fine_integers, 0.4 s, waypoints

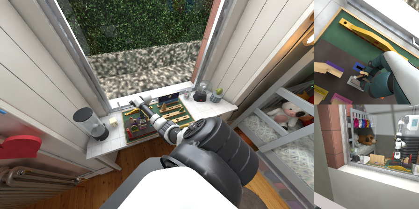R 482 -353 798, -34 36 -87, 78 -40 -48, 1, tips 15 39 124, 24 54 125, 6 55 125, -10 42 56, -22 41 51. Base. Head -47 49. Camera 53 -74 1547, 44 -47 -76, -73 -68 0
48246,-35266,79789,-22739,-13247,1648,80,1490,3876,12378,2409,5433,12504,631,5479,12511,-1023,4185,5612,-2154,4103,5138,0,0,0,-8222,8518

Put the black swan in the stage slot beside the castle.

48301,-35602,79516,-23341,-13702,1057,0,1687,5603,11754,2194,4555,12138,574,4755,12169,-998,4173,5641,-2089,4058,5180,-2,16,3,-8205,8519
